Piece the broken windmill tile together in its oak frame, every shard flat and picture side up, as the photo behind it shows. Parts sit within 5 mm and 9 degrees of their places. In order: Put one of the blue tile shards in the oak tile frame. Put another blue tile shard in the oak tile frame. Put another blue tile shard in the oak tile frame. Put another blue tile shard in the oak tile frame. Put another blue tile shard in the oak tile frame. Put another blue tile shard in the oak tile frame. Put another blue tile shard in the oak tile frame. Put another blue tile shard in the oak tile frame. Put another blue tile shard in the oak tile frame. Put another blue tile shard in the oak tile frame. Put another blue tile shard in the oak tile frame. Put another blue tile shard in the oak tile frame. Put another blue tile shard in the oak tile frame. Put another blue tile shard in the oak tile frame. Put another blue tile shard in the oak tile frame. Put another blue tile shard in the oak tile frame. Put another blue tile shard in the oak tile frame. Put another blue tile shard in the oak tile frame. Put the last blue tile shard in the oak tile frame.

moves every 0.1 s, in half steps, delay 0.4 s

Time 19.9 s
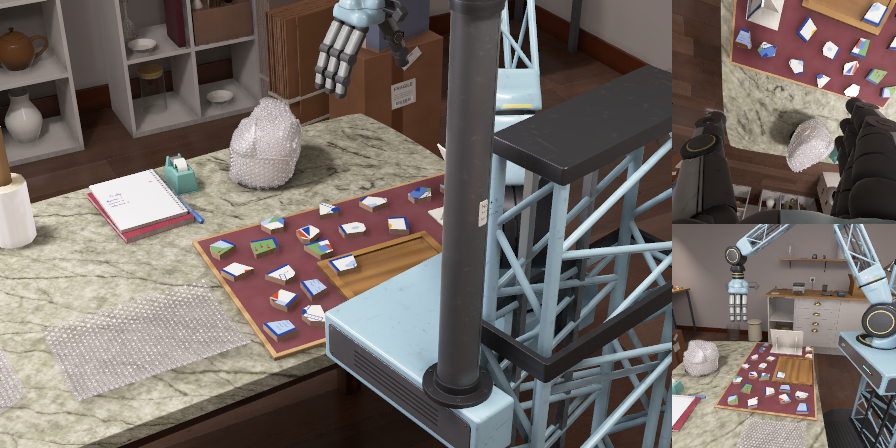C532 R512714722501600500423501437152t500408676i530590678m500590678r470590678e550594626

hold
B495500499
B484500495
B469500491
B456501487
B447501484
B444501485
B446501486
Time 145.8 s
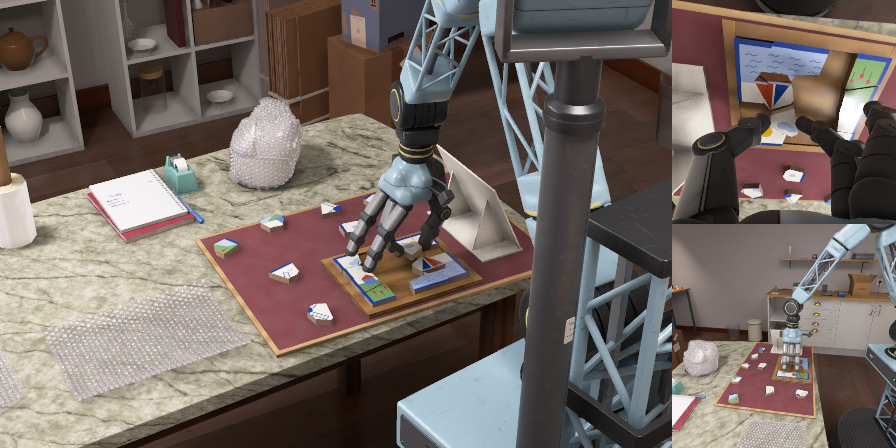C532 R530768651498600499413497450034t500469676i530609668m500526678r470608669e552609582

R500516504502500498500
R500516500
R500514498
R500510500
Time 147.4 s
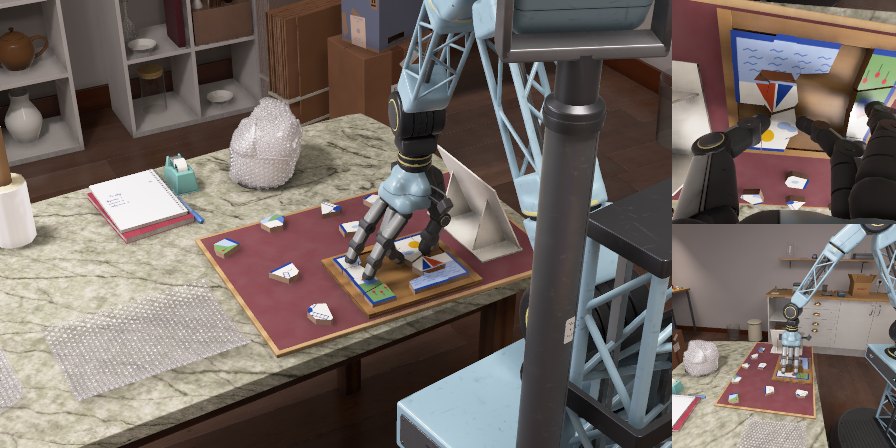C532 R530772653499600500413499450035t500469676i530609668m500527678r470610668e550611585

Ri500510493r500511492
Ri500510493r500511492
Ri500507495r500509493
Ri500506496
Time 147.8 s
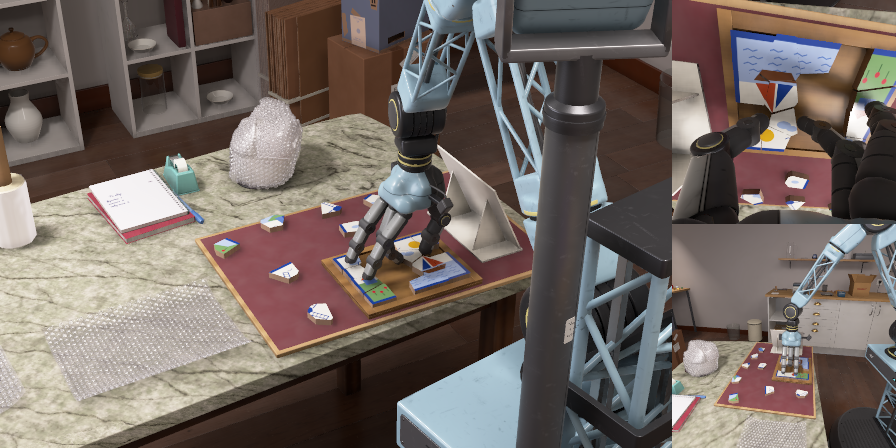C532 R530772653499600500413499450039t500467676i530610667m500529678r470611667e550611585

Ri500505496r500503497
Rr500502498
R500496500t500497500m500503500
R500490500t500496500m500504500
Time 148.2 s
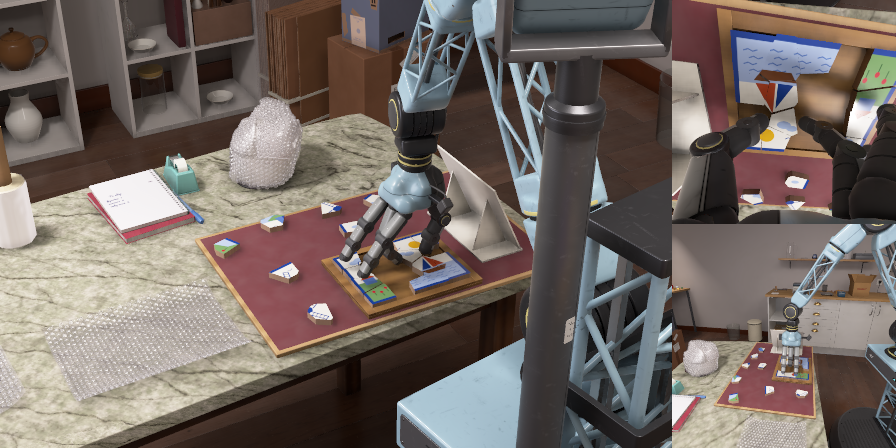C532 R530772653499600500413499450040t500467676i530622659m500530678r470623659e550611585

R500480500
R500468500
R490470501
R472482503500496500500
R445494508500492500500
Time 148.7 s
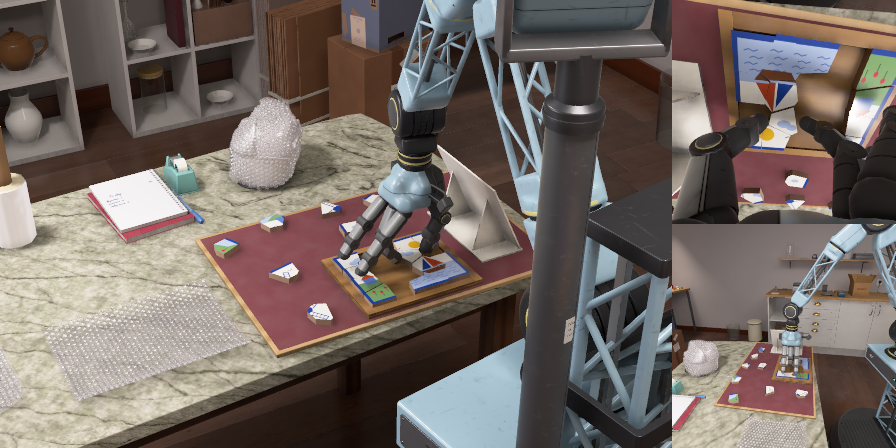C532 R530771653499600500413499450045t500465676i530624657m500533679r470624657e551610583

R418496512500490500500
R394496513498488500500
R380496518498486502500
R373498519500484502500
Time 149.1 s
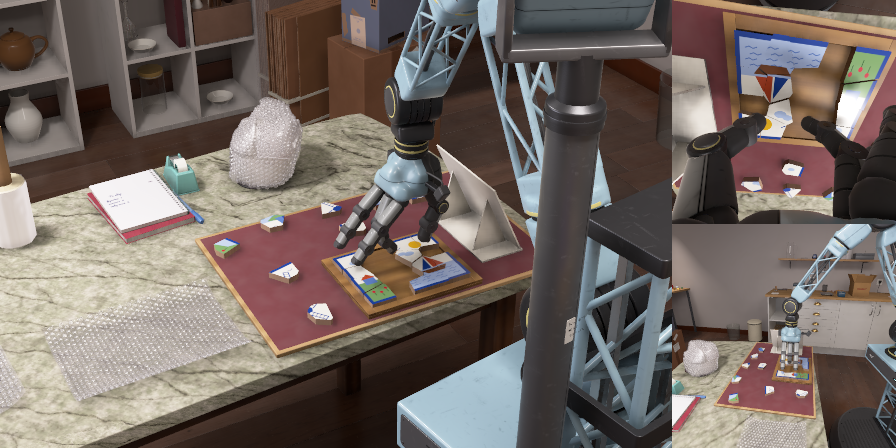C532 R526766653499600500414499448048t500463676i530625657m500534679r470624657e550609581

R372498517500482502500e440532516
R372500517500484502500
R371500519500484502500
R373502519500484502500
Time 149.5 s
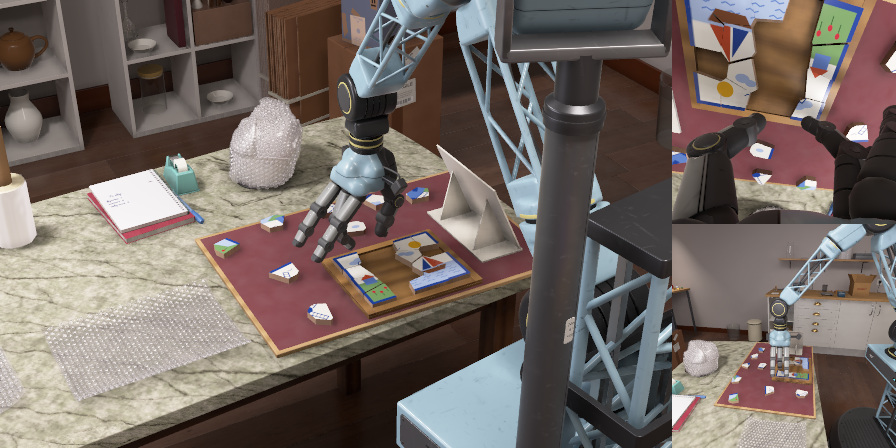C532 R502765657499600499420498440048t500463676i530625657m500534679r470624657e540615585

R372502517500484502500
R380504516500484502500
R394504515502486502500
R416504512502490502500
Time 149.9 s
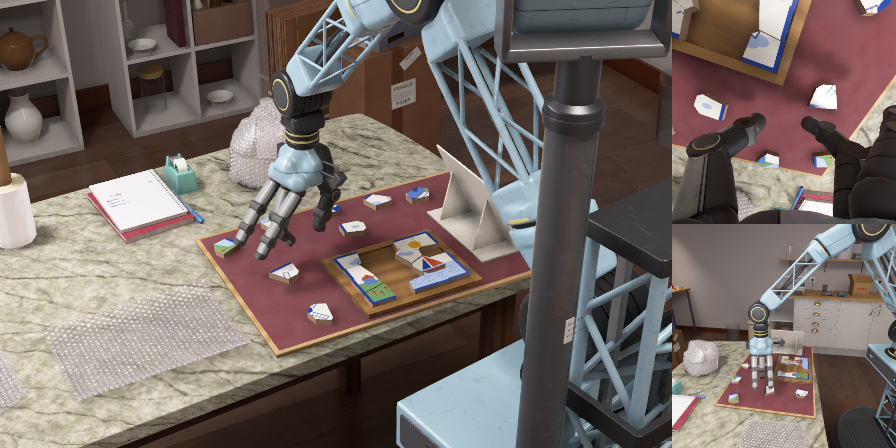C532 R474764661499600498428498431048t500463676i530625657m500534679r470624657e526624590

R441504508500492502500
R467504507
hold
hold
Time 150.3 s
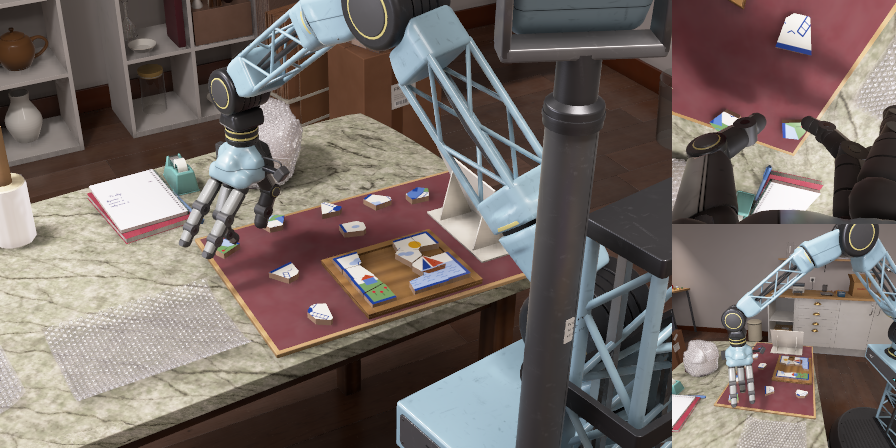C532 R449765665499600498436498423048t500463676i530625657m500534679r470624657e515635595

hold
R500500500
hold
hold
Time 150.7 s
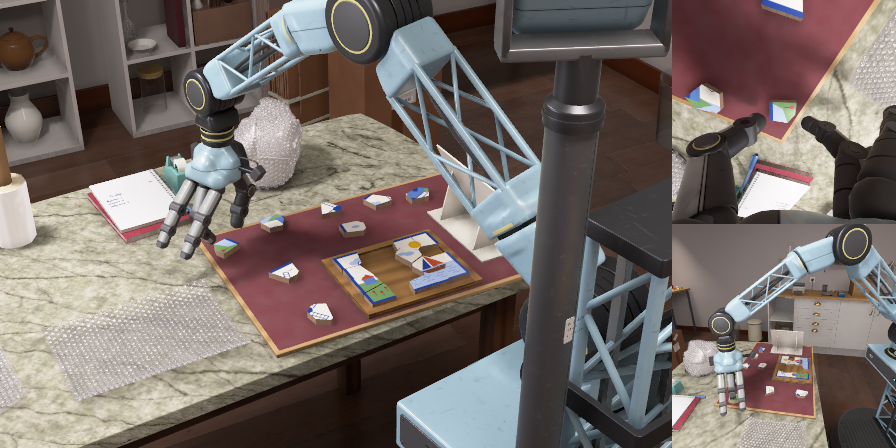C532 R443766666499600498438497421048t500463676i530625657m500534679r470624657e513637596

hold
R502512500
R502526500e488510501
R502534500
R500530498
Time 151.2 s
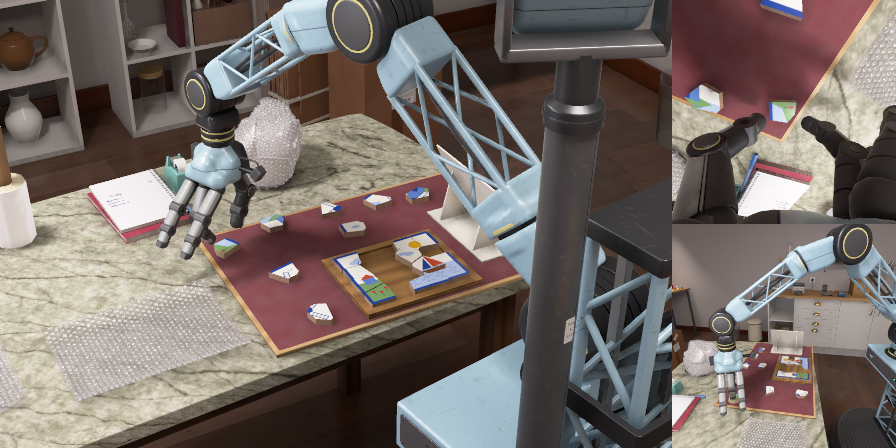C532 R443766666498600498438497422048t500463676i530625657m500534679r470624657e513637596

R502522500
R500514500
R500506500
hold
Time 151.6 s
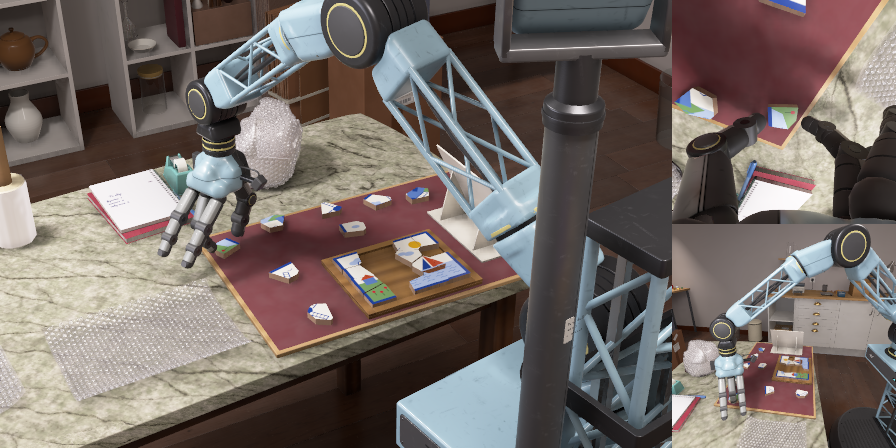C532 R443772666498600498438497422048t500463676i530625657m500534679r470624657e511640597

hold
Rt500504500m500495500
Rt500505500m500494500
R500500500t500505500
Rt500505500m500494500
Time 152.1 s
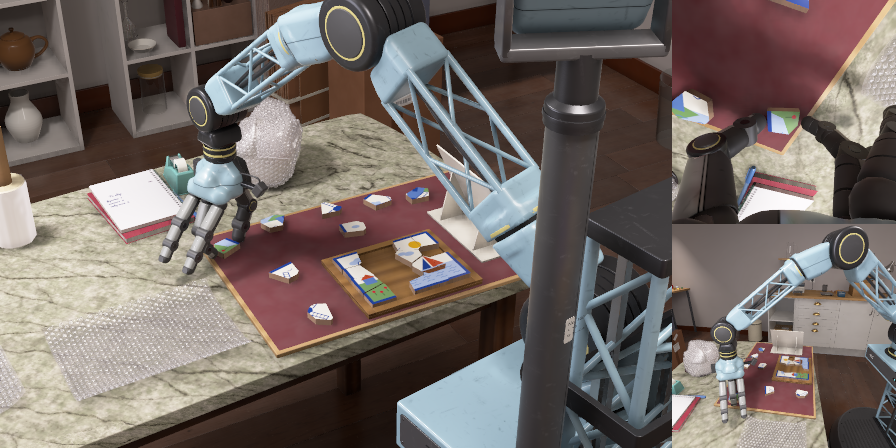C532 R443774666498600498438497422048t500463676i530625657m500534679r470624657e510640598

Rt500502499i500499501m500496498r500500501
Rt500504499i500494505m500493498r500496504
R500498500i500493506r500493506
R500490500t500505499i500492506m500492498r500493506
R500478500i500492506r500492506
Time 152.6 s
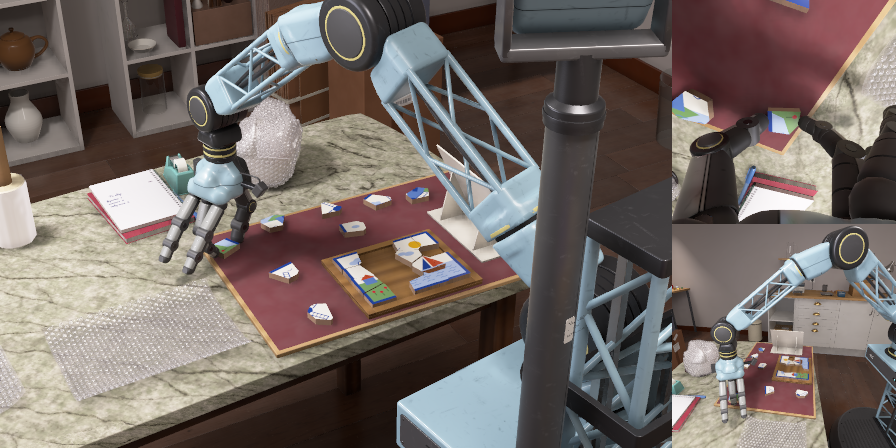C532 R443774666498600498438497422039t500467676i530624657m500530679r470625657e510640598

R502466500i500492506r500492506
R511466495500508500500i500492505r500492506
R527478487500520500500i500492505r500493505
R551492475500536500500
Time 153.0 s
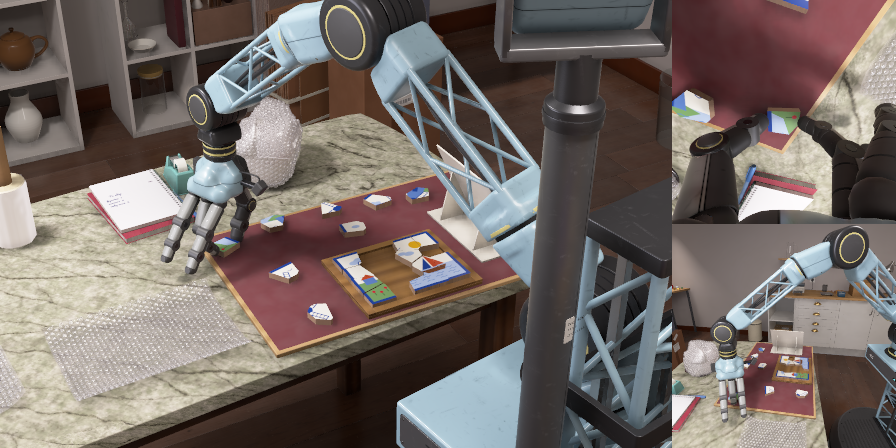C532 R443772666498600498438497422039t500467676i530616664m500529678r470617663e511639597

R576494465500556498500
R597494456498570498500
R610494447498580500500
R618496446498586500500e535442435
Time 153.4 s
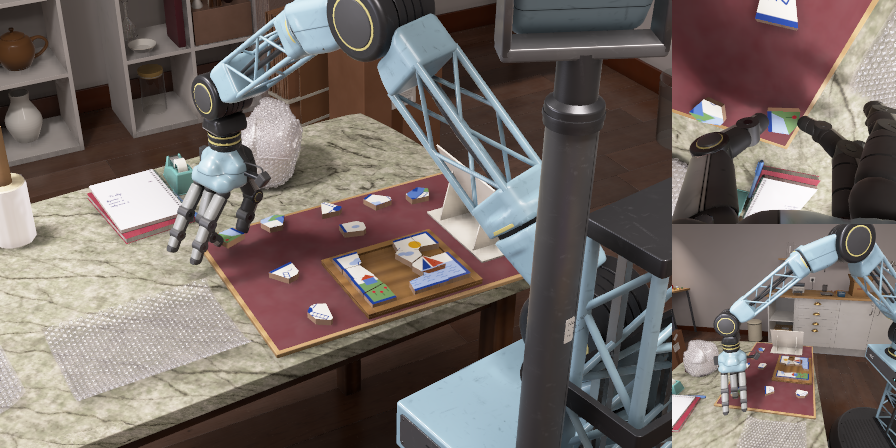C532 R449767663498600498427497432039t500467676i530607670m500529678r470609669e515633593

R620496444498586498500
R618500444498586498500
R620500446498586498500
R618500444498586498500
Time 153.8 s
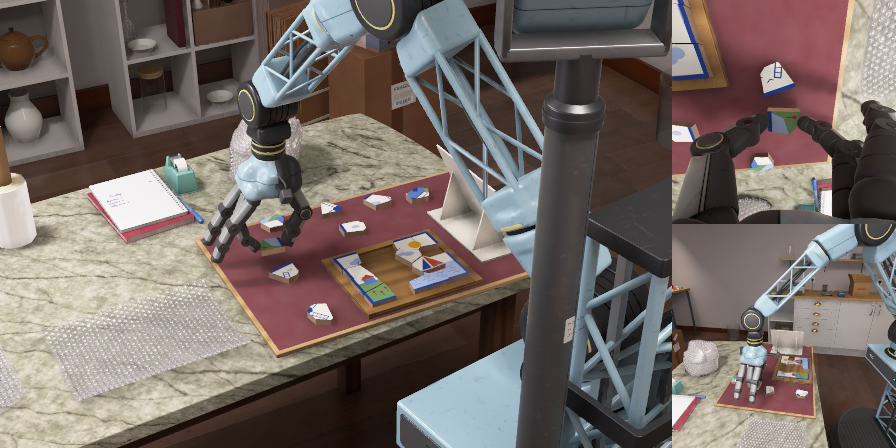C532 R472766652497600500401497484039t500467676i530606670m500529678r470608670e522620580

R618502444498586498500
R612504447498582498500
R599504454498574498500
R578504464498558498500e515488469
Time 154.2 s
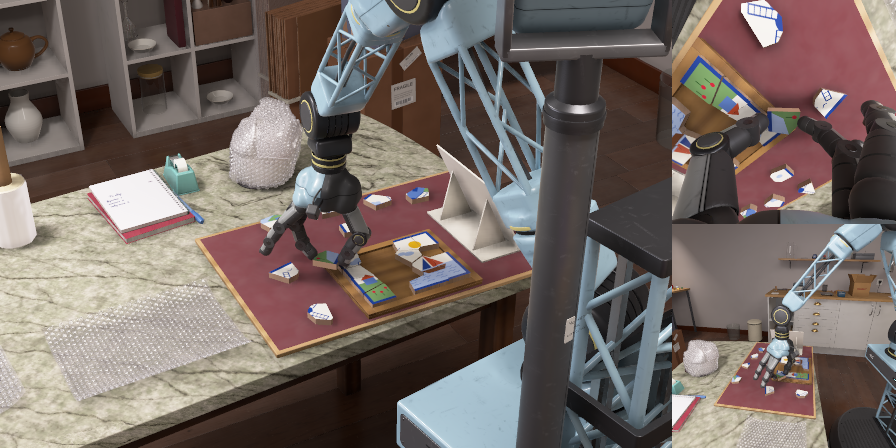C532 R498766640497600502413496548039t500467676i530606670m500529678r470608670e531610568

R555504475498538498500e504494480
R529504487498522496500e501498490
R512502497e498500498
Re496500500
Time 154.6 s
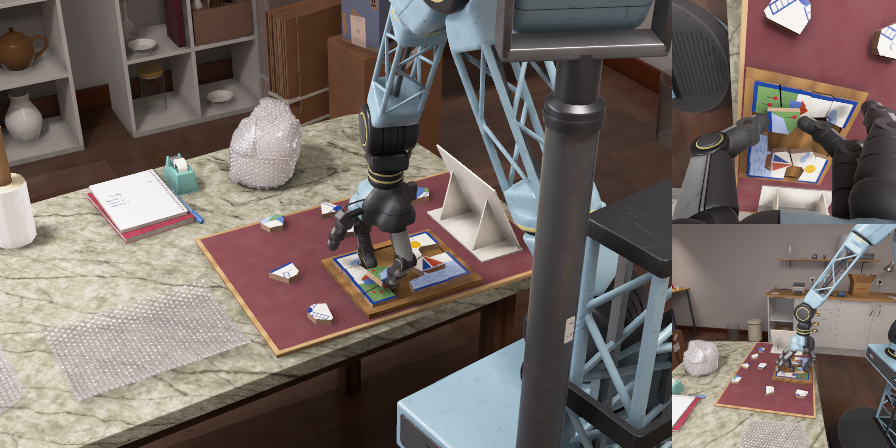C532 R520767629498600503451496587039t500467676i530606670m500529678r470608670e538605560

hold
hold
hold
hold
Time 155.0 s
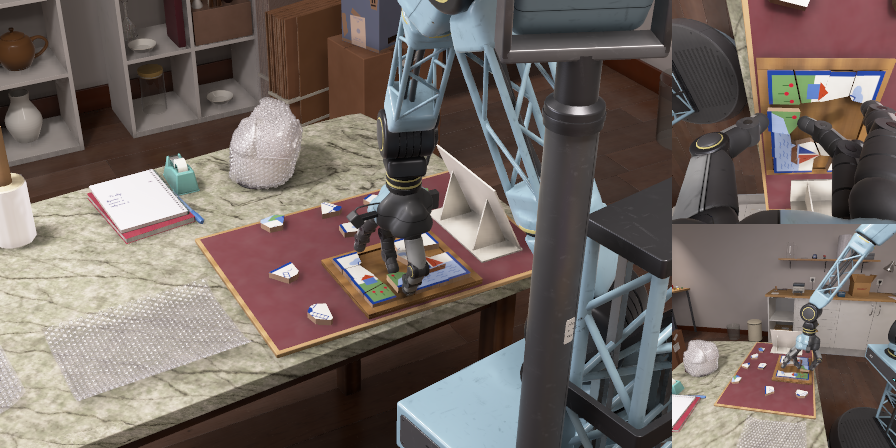C532 R524768627499600502460498592039t500467676i530606670m500529678r470608670e539605559

hold
R500502502502498500500
R498508502
R500512502502498500500
R500512502
R500510500
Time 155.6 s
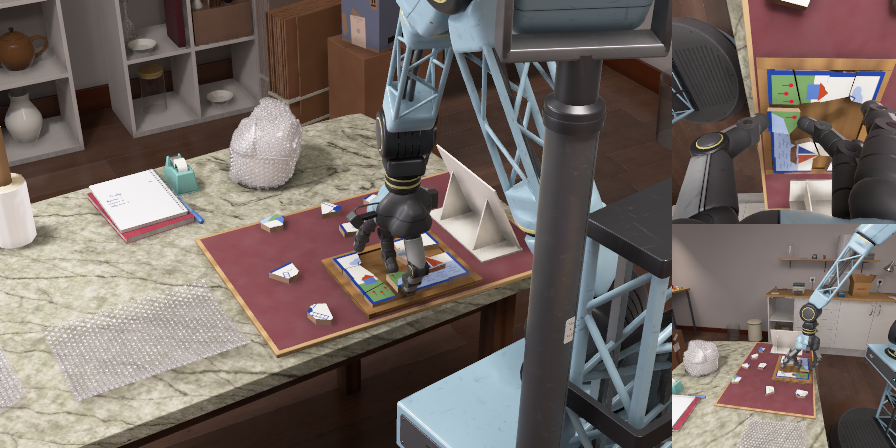C532 R524768627500600503460497591039t500467676i530606670m500529678r470608670e538605559

R500508498
R500504496
R500502496
R498502496
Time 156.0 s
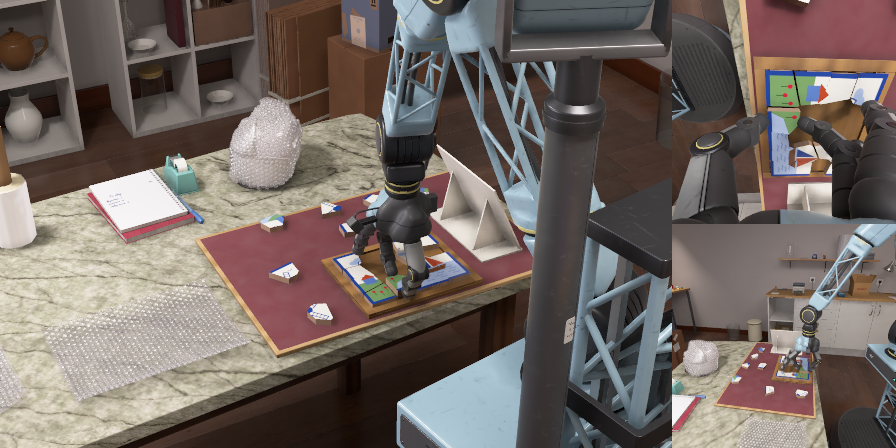C532 R523770628499600504459497591039t500467676i530606670m500529678r470608670e537606561

hold
hold
hold
Rt500503499m500497499
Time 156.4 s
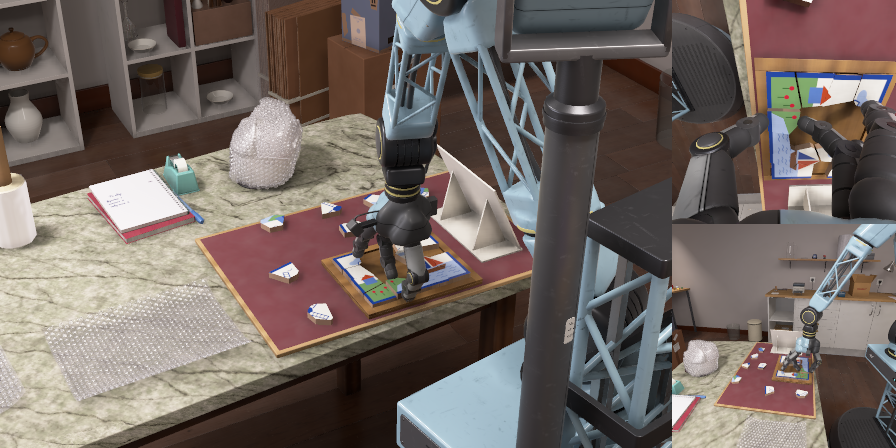C532 R523771627499600504459496591039t500467676i530606670m500529678r470608670e537606561

Rt500501500m500499500
Rt500499500m500501500
hold
Rt500498500m500501500
Rt500497500i500505497m500503500r500505497
Rt500498500i500512492r500510492
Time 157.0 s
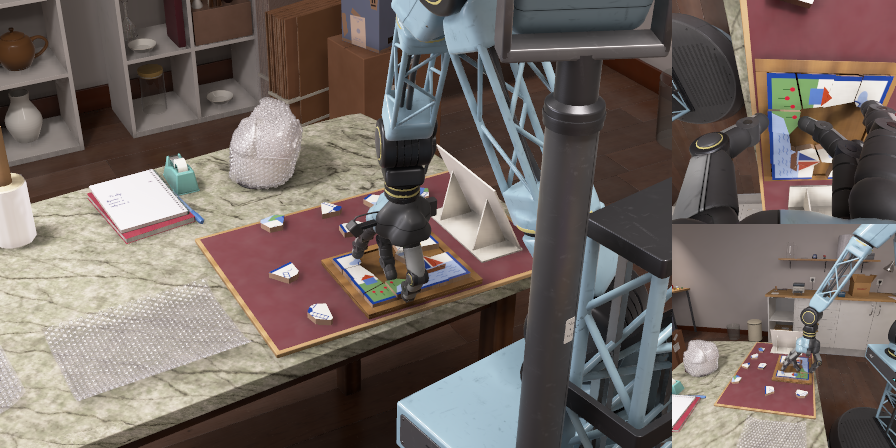C532 R523771627499600504459497591040t500467676i530606670m500530678r470608670e537606561

Ri500514491r500511491
Ri500512491r500509492
Ri500508493r500508493
Rr500506496
